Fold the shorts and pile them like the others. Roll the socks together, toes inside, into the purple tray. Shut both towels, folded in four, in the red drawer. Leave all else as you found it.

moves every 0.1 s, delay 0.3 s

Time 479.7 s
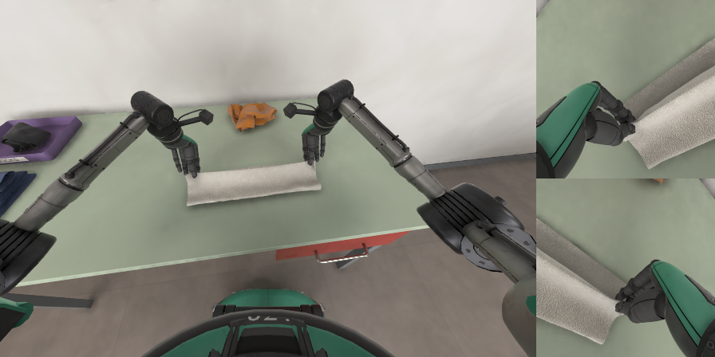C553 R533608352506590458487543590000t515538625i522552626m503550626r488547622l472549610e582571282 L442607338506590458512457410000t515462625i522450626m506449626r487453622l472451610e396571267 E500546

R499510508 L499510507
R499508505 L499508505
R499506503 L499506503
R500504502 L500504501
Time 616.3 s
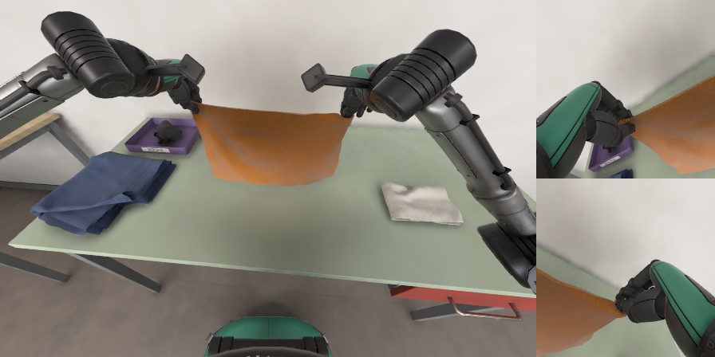C548 R543547344511588545520453586000t516542624i522552626m504551626r489542619l472549609e598565275 L457547352503591542492542410000t516461624i521450626m503454624r488453621l472451610e384542268 E500540

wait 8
R500500497498501501500 L500500496499500500500
R500499493495501501500 L500501493496500500500
R499499490492502502500 L500502489494500501500
R499499487490503502500 L500502487492500501500e499493500
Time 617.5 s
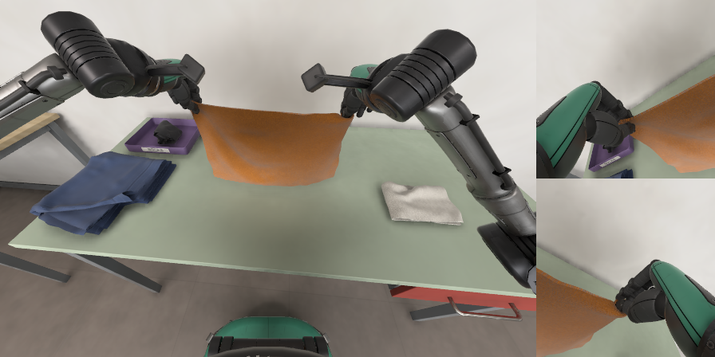C548 R543547344511588545520453586000t516542624i522552626m504551626r489542619l472549609e598565275 L457547352503591542492542410000t516461624i521450626m503454624r488453621l472451610e384542268 E500540

R498499485489503503500e497488509 L500503485490500501500
R498499485488503503500e515465506 L499503484489500501500
R499501484487503503500e523453502 L499504483489500501500
R501501483487503503500e520457499 L499504483489500501500
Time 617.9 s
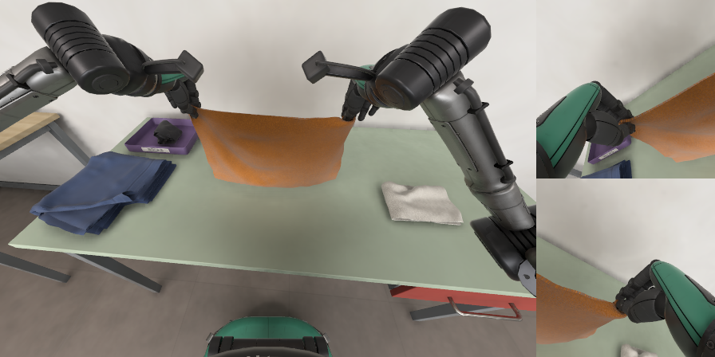C548 R543547340509593536523463590000t516542624i522552626m504551626r489542619l472549609e596565277 L457548348503594535492535407000t516461624i521450626m503454624r488453621l472451610e383541268 E500540

R500503482487502504500e515469497 L499505482489500501500
R500505483488500504500e511479495 L499506483489500501500
R500507489492500502500e508488495 L499507489492500500500
R500509496496500501500e506494495 L500509497496500500500
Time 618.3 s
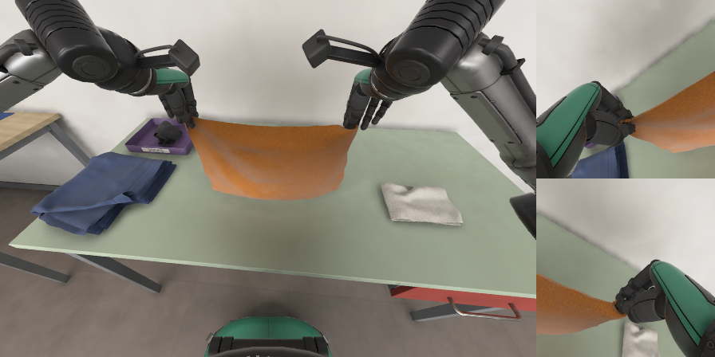C548 R542548333506598520528480594000t516542624i522552626m504551626r489542619l472549609e602550279 L456550341501598520492520402000t516461624i521450626m503454624r488453621l472451610e383539268 E500540

R500513503501500500500e506496494 L500513504500500500500
R500515509504500499500e508495493 L501515509504500500500
R501515512505500498500e508495493 L501515511506500500500
R501514512505500499500e506498494 L501514511506500499500
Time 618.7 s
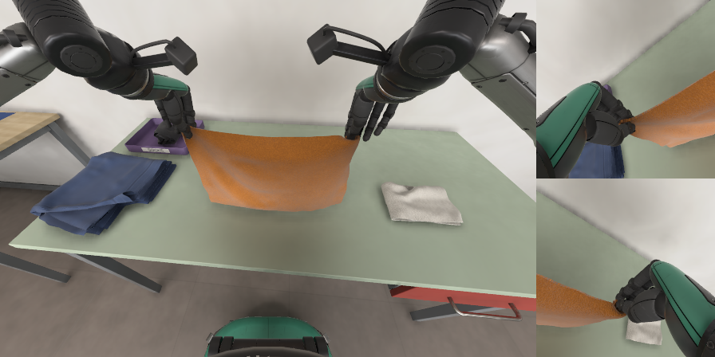C548 R542551328503600508529492595000t516542624i522552626m504551626r489542619l472549609e606544277 L456554336501600509492509401000t516461624i521449626m503454624r488453621l472451610e383539268 E500540

R500513512505500499500 L501513512506500499500
R501513512505500499500 L501513512505500500500
R501511513505500499500 L501512513505500500500
R501512513505500499500 L501512513505500500500i496527485
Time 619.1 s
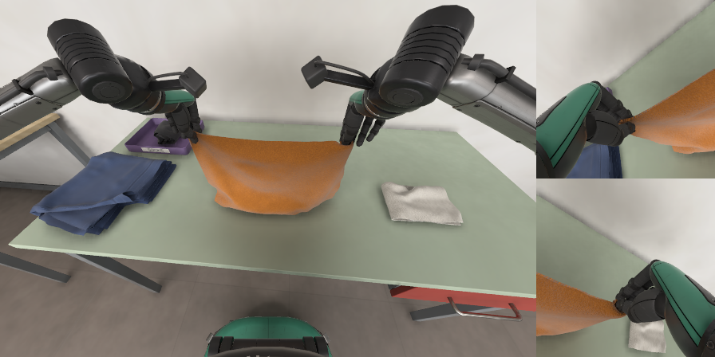C548 R542557333505599514529485594000t516542624i522552626m504551626r489542619l472549609e609542274 L456560340501599515491515402000t516461624i521449626m503454624r488453621l472451610e383542267 E500540

R501511513505500499500 L501512513505500499500
R501511513505500498500 L501511513505500499500
R501511513504500498500 L501511513505500499500
R500512513504500499500 L501511513505500500500
